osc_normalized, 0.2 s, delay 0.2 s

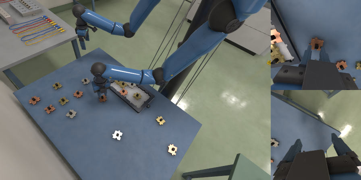R 512 -370 127, 0 0 -100, -44 -90 0, 94. L 513 47 55, 0 0 -100, 100 3 0, 28. Base. Camera 594 519 791, -32 -48 -81, -91 40 12

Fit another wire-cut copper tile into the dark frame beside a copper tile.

[0.000, 0.000, 0.000, 0.000, 0.000, 0.000, -1.00, -0.002, -0.001, -0.020, 0.000, 0.000, 0.000, 0.41, 0.000, 0.000, 0.000]
